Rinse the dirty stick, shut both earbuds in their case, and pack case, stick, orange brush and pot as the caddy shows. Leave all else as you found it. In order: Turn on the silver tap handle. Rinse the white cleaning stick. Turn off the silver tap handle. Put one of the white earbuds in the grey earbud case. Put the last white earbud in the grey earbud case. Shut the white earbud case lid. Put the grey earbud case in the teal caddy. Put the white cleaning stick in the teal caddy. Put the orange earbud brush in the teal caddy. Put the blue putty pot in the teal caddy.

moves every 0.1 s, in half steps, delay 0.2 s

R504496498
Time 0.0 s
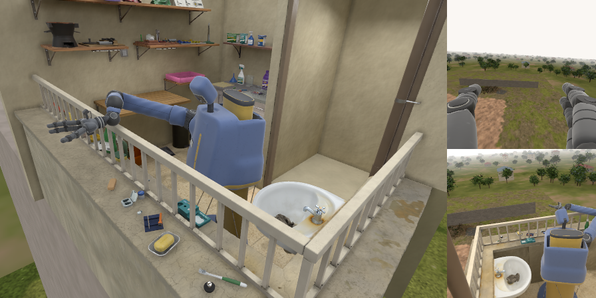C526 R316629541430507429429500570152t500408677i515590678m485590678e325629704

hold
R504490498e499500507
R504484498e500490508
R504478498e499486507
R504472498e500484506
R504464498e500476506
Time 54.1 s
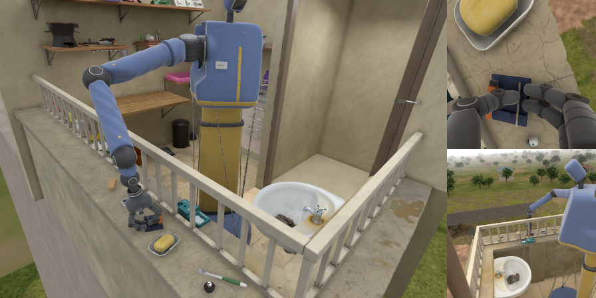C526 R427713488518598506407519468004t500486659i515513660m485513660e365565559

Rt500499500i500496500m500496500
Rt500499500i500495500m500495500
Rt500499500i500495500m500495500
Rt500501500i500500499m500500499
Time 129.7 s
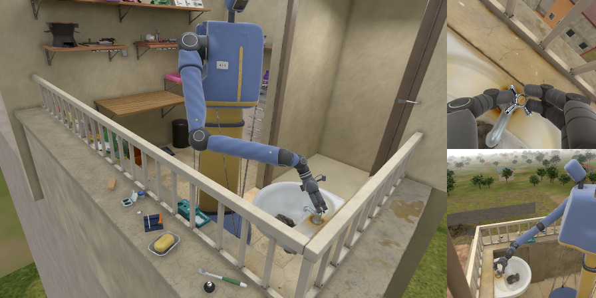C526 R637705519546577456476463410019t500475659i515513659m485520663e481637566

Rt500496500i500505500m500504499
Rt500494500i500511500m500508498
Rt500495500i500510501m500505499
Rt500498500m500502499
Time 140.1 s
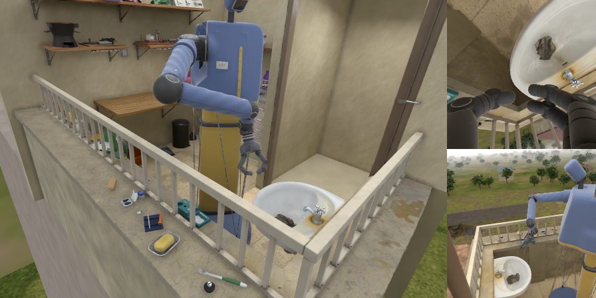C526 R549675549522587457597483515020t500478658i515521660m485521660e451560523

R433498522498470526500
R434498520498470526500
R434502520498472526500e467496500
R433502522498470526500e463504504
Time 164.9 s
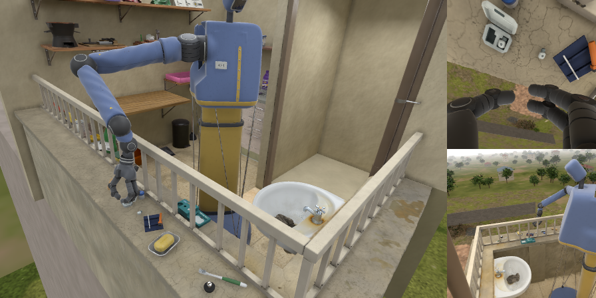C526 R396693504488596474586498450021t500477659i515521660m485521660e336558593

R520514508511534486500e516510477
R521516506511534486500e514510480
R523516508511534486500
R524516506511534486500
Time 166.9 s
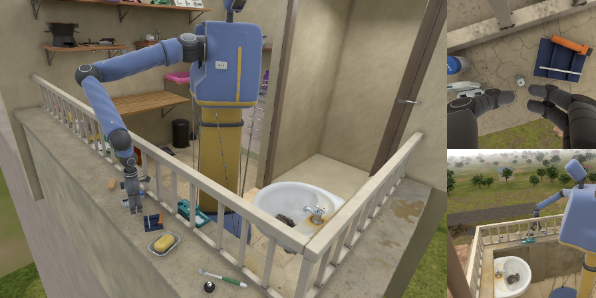C526 R409708508502600497542496410021t500477659i515521660m485521660e345569583

R503518503e508506491
R501506501
hold
R503496503
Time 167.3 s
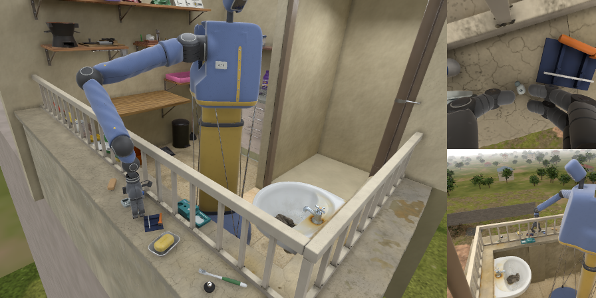C526 R409714509502600497543496410021t500477659i515521660m485521660e346570581

hold
hold
R501500501
R501502501
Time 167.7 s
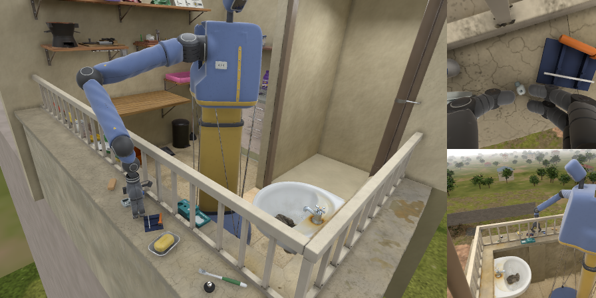C526 R409714509502600497543496410021t500477659i515521660m485521660e346570581

R503502503
R503500503
R501500501t500505500i500496500m500496500
Rt500506500i500495500m500495500
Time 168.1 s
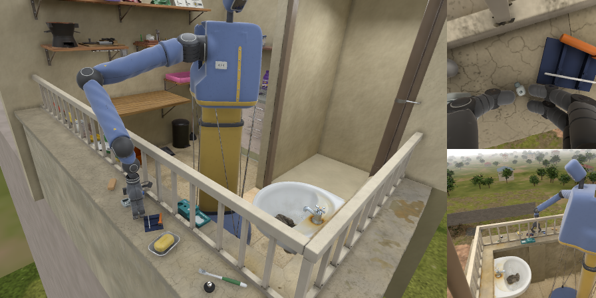C526 R410715509502600497543496410021t500477659i515521660m485521660e347571581

Ri500495500m500495500
Rt500499500i500499500m500499500
Rt500500499i500499499m500499499
Rt500502498i500498498m500498498
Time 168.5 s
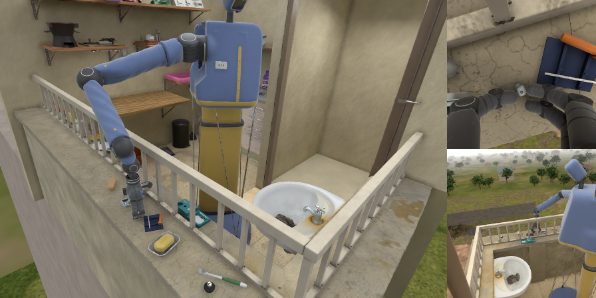C526 R409715509502600497543496410011t500482659i515516660m485516660e347571581

Rt500505498i500496498m500496498
Ri500497499
hold
Ri500496499
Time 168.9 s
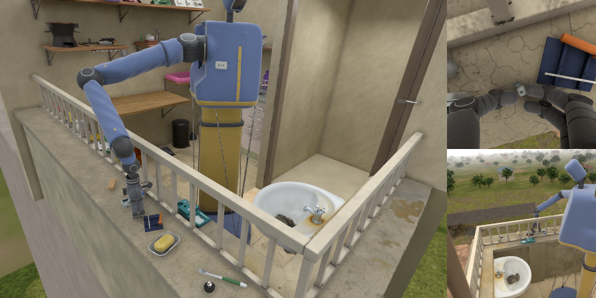C526 R409715509502600497543496410008t500484658i515516660m485513658e347571581

Ri500495498m500499500
R502492504t500503498
R502488504t500504498m500499500
R501482501m500499500
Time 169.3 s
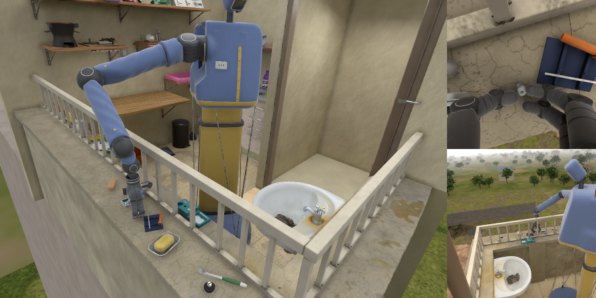C526 R409714509502600497543496410008t500484658i515516660m485512658e346571581

R501474501i500495498
R501466501
R501462501
R501466501t500503499
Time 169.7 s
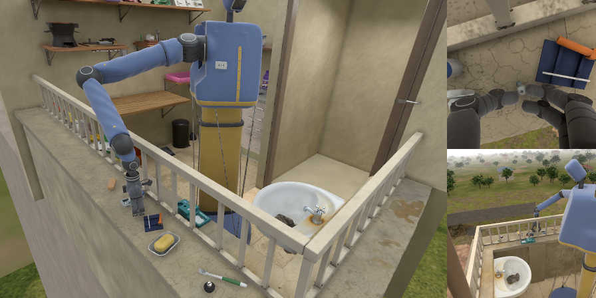C526 R409710509502600497543496410007t500484658i515516660m485511658e345569582

R500474503
hold
R503494503i500495498
Rt500502499m500500501
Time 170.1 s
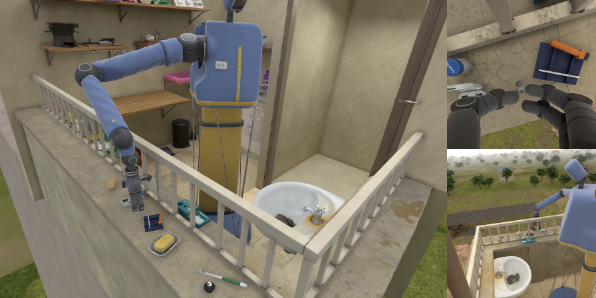C526 R409705509503600497543496410007t500484658i515516660m485511658e344567583

hold
R501496501i500496498
Rm500501500
hold
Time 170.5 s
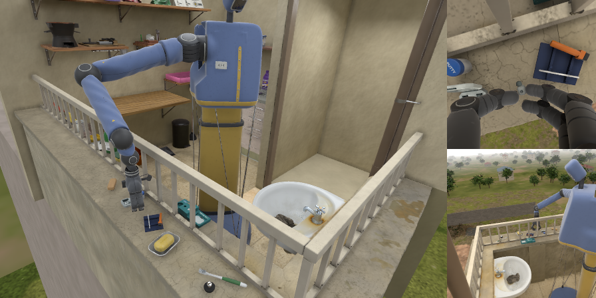C526 R409705509502600497543496410007t500484658i515516660m485511659e344567583

Rt500501500i500497499
R500494503
R485482505497500500500i500496498
R465470511494500500500t500502499
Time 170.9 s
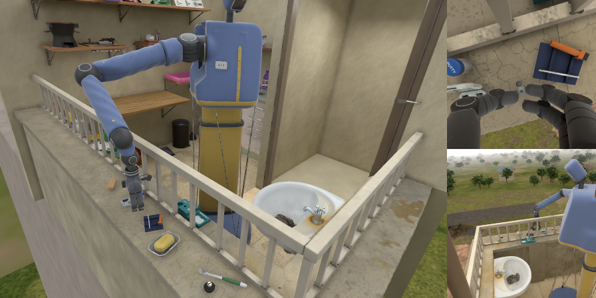C526 R409705509502600497543496410007t500484659i515516660m485512659e344567583

R440468526493502502500
R423472541494504503500
R418480555502508504500e461472559
R425490562509510503500e470472546
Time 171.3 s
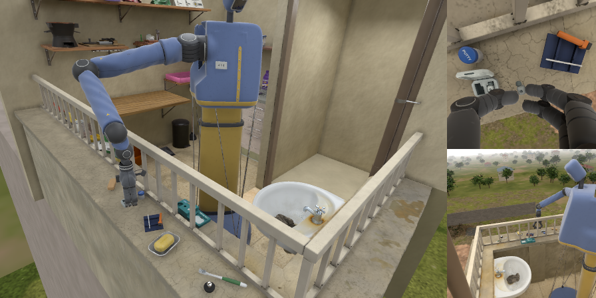C526 R397699514501600493542493410008t500484659i515515660m485512659e336562594

R444498557510510501500e481482532
R460500548509506503500e487494526
R480498528506502503500
R495498511
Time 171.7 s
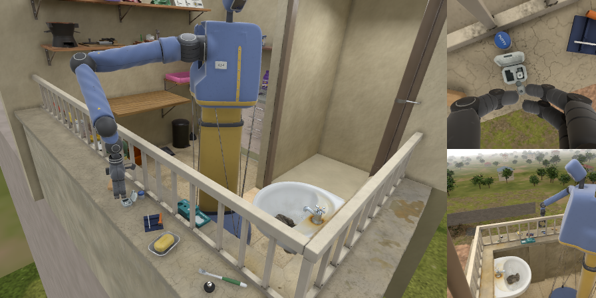C526 R384698525499600498536499407008t500484659i515515660m485512659e331557603

hold
hold
hold
R503504506
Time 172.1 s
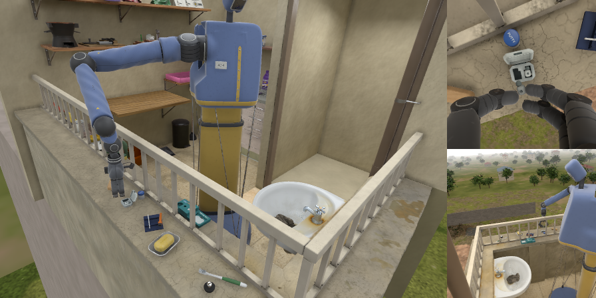C526 R383699527499600500536500407008t500484659i515515660m485512659e330557604

R506514511500502500500
R508522515
R509526517
R508526515
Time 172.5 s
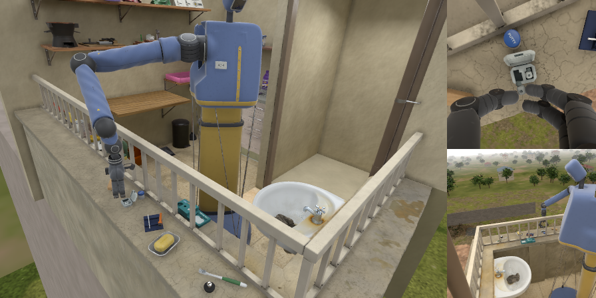C526 R384702528499600500535500406008t500484659i515515660m485512659e331558603

R509522511
R506516508
R504510507
hold
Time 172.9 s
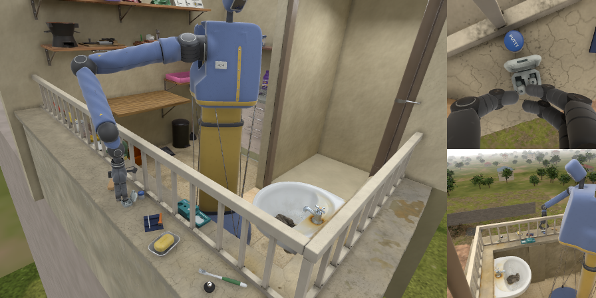C526 R385707530499600500535500406008t500484659i515515660m485512659e331561603

hold
R501496501
hold
hold
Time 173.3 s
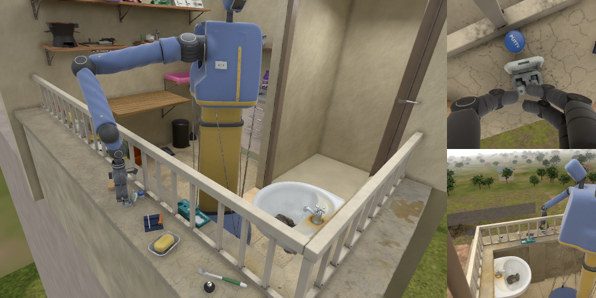C526 R385708531499600500535500406008t500484659i515515660m485512659e331561603

R503500503
R503502503
R504504501
R503506500
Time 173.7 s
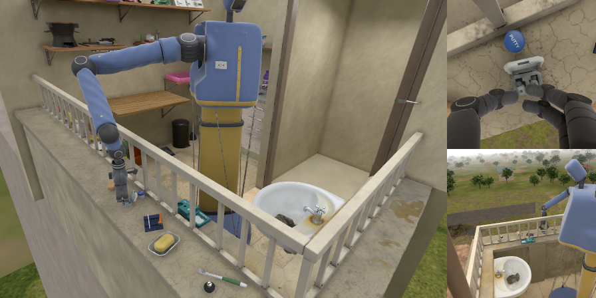C526 R385709531499600500535500406008t500484659i515515660m485512659e332561602

R501508501
R501508501
R499506501
R499502501
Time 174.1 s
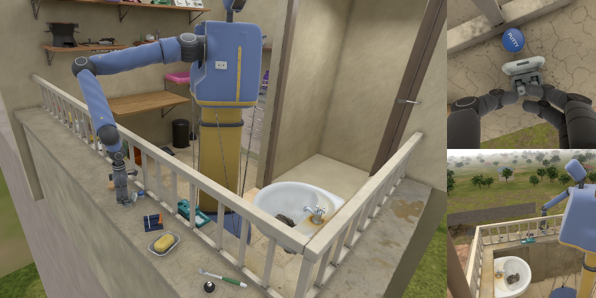C526 R385711530499600500535500406008t500484659i515515660m485512659e332562602

hold
hold
hold
hold
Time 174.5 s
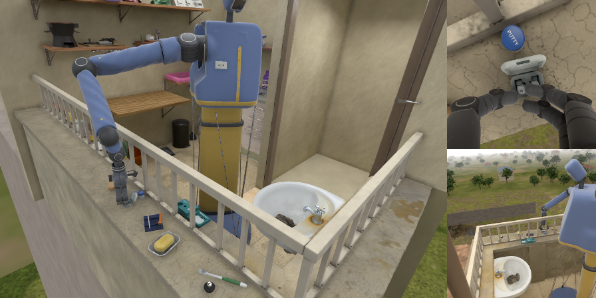C526 R385712530499600500535500406007t500484659i515515660m485512659e332563602

hold
hold
Ri500498499
Rt500501500i500499500
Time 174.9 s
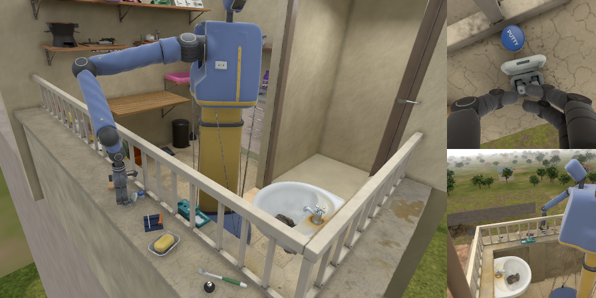C526 R385712530499600500535500406007t500484659i515515660m485512659e332563602

Rt500499500i500501500m500501500
Rt500497500i500502500m500503500
Rt500496500i500504500m500504500
Ri500502500m500504500
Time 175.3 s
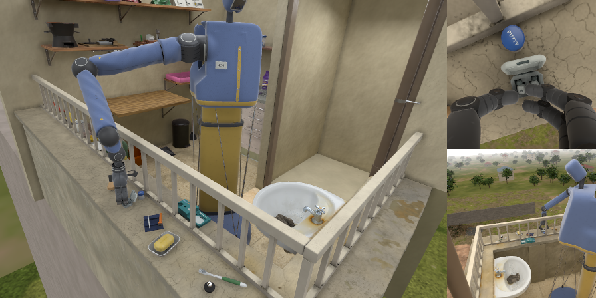C526 R385712530499600500535500406009t500483659i515516660m485513659e332563602

Rm500503501
Rm500502501
hold
hold
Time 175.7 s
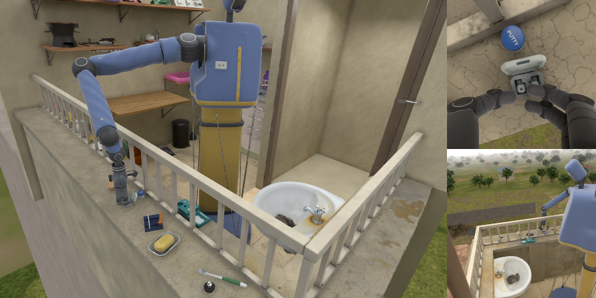C526 R385712530499600500535500406015t500480659i515518660m485517660e332563602

Rm500501500
R502492504
R502484504
R501474501
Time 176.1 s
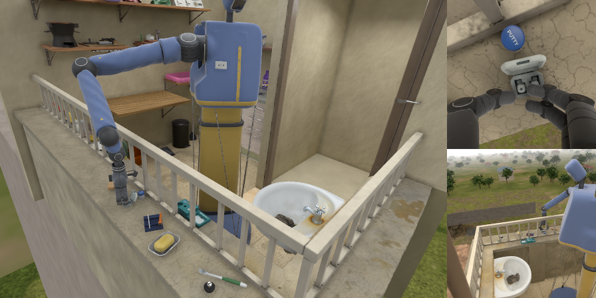C526 R385711531499600500535500406016t500480659i515518660m485518660e332562602

R501468501
R503460500
R503456500
R501460501
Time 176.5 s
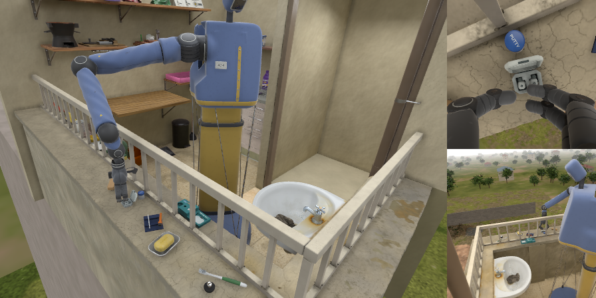C526 R385704530499600500535500406016t500480659i515518660m485518660e331560604

R503470503e496488504
R501482501e499490499
hold
hold
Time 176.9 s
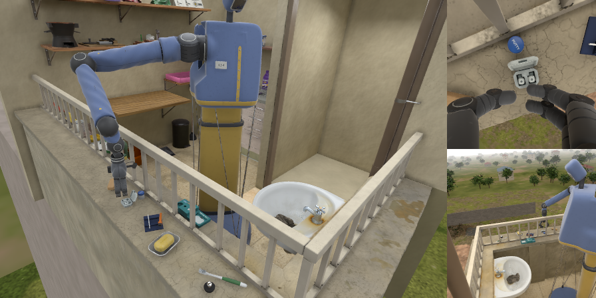C526 R385699530499600500535500406016t500480659i515518660m485518660e330557605

hold
hold
R518492498497502494500t500492500i500509500m500508500
R535488495494504486500t500484500i500517501m500517501
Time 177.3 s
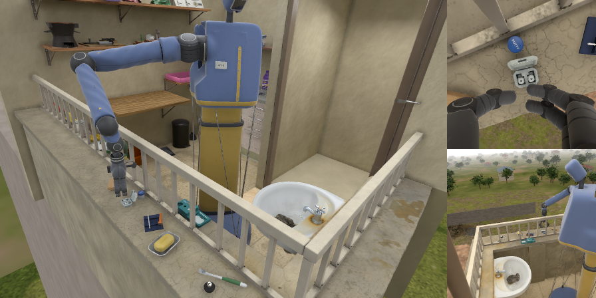C526 R385699530500600500535500406016t500479659i515518660m485518660e330557605

R552484491492504479500t500482507i500524514m500524514
R563482488489504473500t500479517i500524518m500524518
R570482487489506471500t500485516
R568482487489506471500
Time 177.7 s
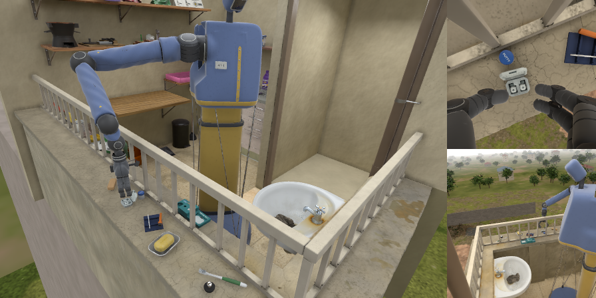C526 R395697528513599494532490406059t500460667i515542672m485542672e328557608

R558486488491504475500
R544488492491504480500t500498500
R524492498495502487500
hold
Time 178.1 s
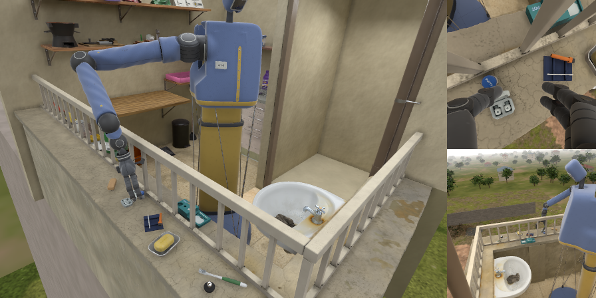C526 R408694524529595487526479406076t500451677i515549678m485549678e327557611

hold
hold
hold
R503504503
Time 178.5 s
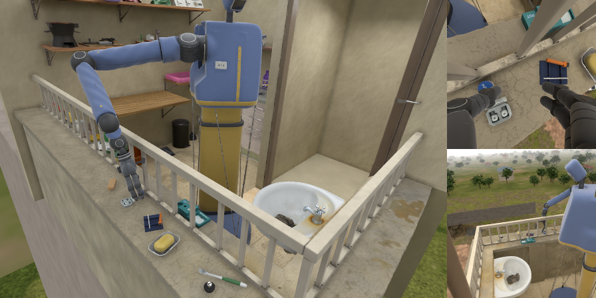C526 R409694524532594487525478406077t500450677i515549678m485549678e327557612

R504512501
R503518500
R499518499499498501500
R491512497
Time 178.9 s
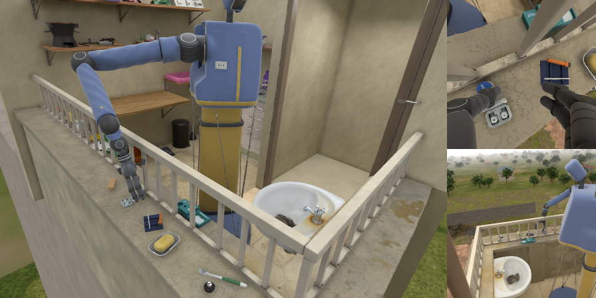C526 R409697524532594487525478406077t500450676i515549678m485549678e327558611

R487502493
R483494492e500492497
R481490491
R480490489
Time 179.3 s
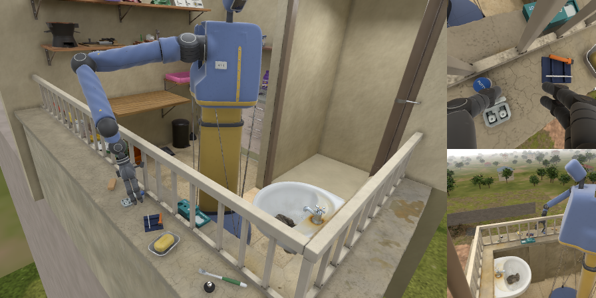C526 R405698522532594486526478406077t500450676i515549678m485549678e328558610

R480492489
R480492489
R480494489
R480498489
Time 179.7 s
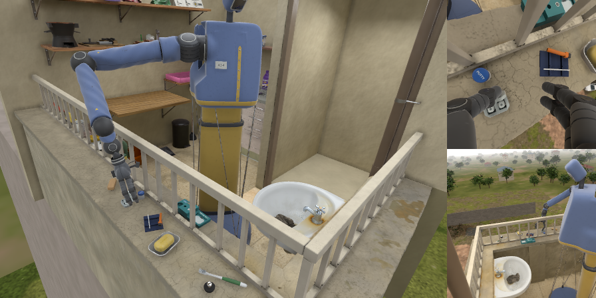C526 R401697520532594486526478406077t500450676i515549678m485549678e327557611

R480502489
R480506489
R481508491
R483510492
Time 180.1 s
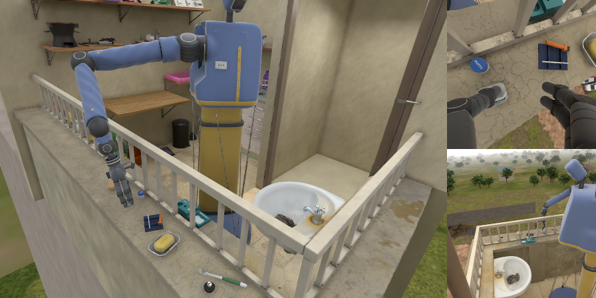C526 R397698517532594487526478406077t500450676i515549678m485549678e327557610

R486512492
R489514495
R490514496
R496510499
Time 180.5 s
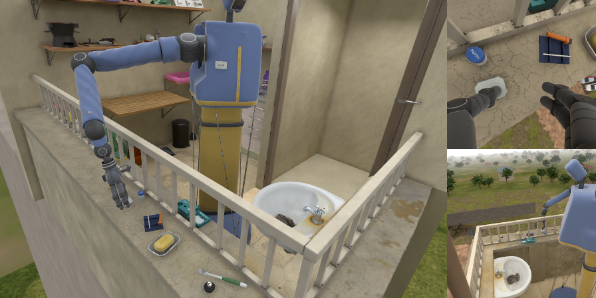C526 R393702515532594487526478406077t500450676i515549678m485549678e328558609

R500504500
R501504501
hold
Rt500499501
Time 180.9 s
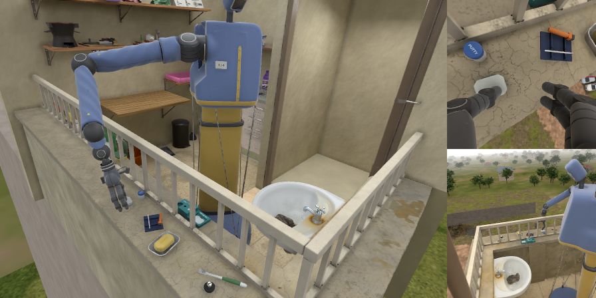C526 R392703515531594487526479406076t500450676i515549678m485549678e329559608

hold
Rt500498501
hold
hold
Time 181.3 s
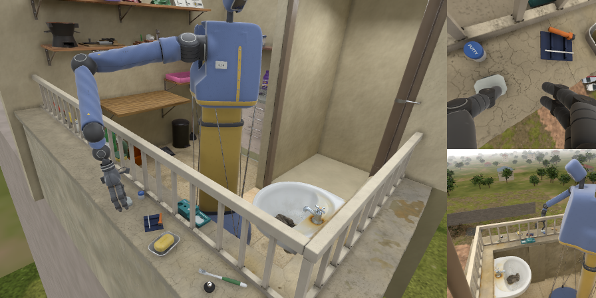C526 R392703515531594488526479406076t500450676i515549678m485549678e329559608

R500494503
R500482506497500497500
R502470513500504494500
R501462523504510490500t500501500
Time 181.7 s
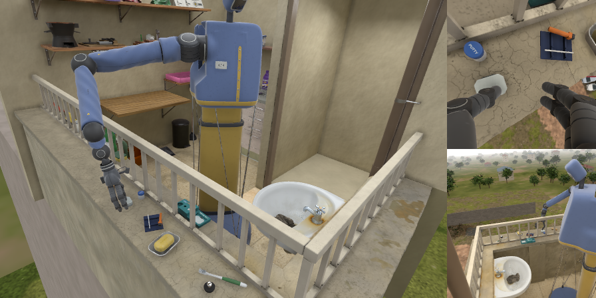C526 R392702515532594487525479406078t500449677i515549678m485549678e328559609

R498468534508514483500
R498482542511516477500
R497500544512516476500
R497514544513514477500
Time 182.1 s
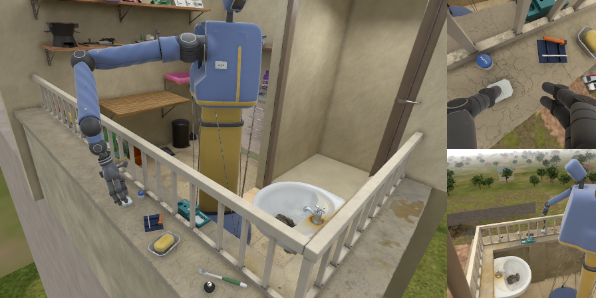C526 R392696521541590489514482403077t500449677i515549678m485549678e325555616

R500518535511512480500
R501516525508508486500
R500508514505504491500
R502500504
